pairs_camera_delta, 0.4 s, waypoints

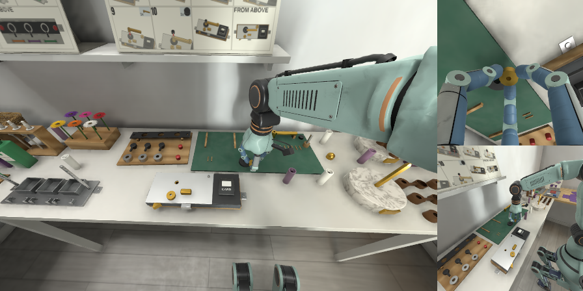R 118 60 513, 1 71 71, -92 28 -27, 19, tips 0 -19 146, 15 8 146, -15 8 146. Base. Head 3 45. Camera 468, 0 -70 -71

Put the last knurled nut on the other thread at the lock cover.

position x=-95 y=+6 z=-44 rotation rx=-0.2 ry=-17.2 rz=-16.7 grip=-15 thumb thumb_x=+0 thumb_y=+10 thumb_z=-5 index index_x=-11 index_y=-8 index_z=-6 middle middle_x=+12 middle_y=-7 middle_z=-7 | base forward=+0 left=+0 turn_left=+0.0
